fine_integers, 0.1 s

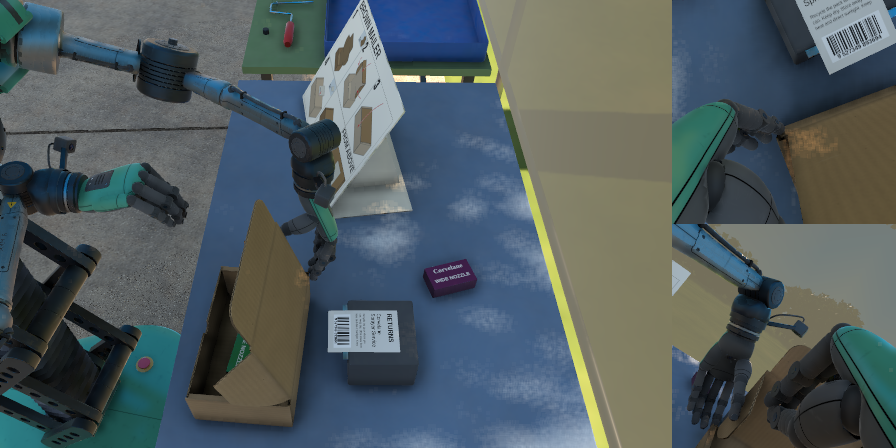R 391 59 237, 70 15 -69, 68 14 72, 0, tips 14 39 124, 21 48 125, 4 49 125, -12 51 122, -27 53 110. L 553 85 114, -59 -40 -71, -72 -15 68, 96, tips 15 6 123, 21 -104 125, 4 -105 125, -13 -105 122, -28 -103 103. Base. Camera 746 -467 876, -13 64 -76, 98 20 0
39143,5937,23681,15808,19515,8356,0,1386,3910,12381,2143,4835,12494,445,4904,12510,-1222,5096,12169,-2724,5310,10952,55342,8477,11406,19264,-13983,-3368,9551,1537,621,12301,2137,-10409,12476,384,-10451,12515,-1293,-10461,12165,-2788,-10340,10278,0,0,0

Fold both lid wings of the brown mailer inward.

39756,5040,23047,15804,19513,8359,0,1400,4229,12265,2143,5135,12594,445,5004,12510,-1222,5196,12169,-2731,5303,10952,55446,8590,11468,19319,-13893,-3328,9501,1598,567,12333,2129,-10387,12482,383,-10443,12514,-1288,-10483,12159,-2805,-10332,10244,-7,6,3
